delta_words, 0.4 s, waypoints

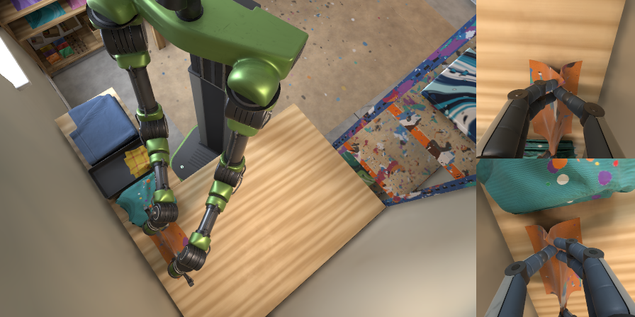R -248 1310 84, 0 100 0, 83 0 56, 0, tips 0 -7 146, 12 6 147, -12 6 147. L -140 1310 -69, 0 100 0, -83 1 -56, 0, tips 0 5 146, 12 -5 146, -12 -5 147. Base. Camera 1399, 7 95 30, 100 -7 0

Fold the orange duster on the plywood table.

R up 35 tipaway 0t500528483i500479489m500478488 L up 35 near 5 tipaway 0t500472482i500521488m500522488 B500500500
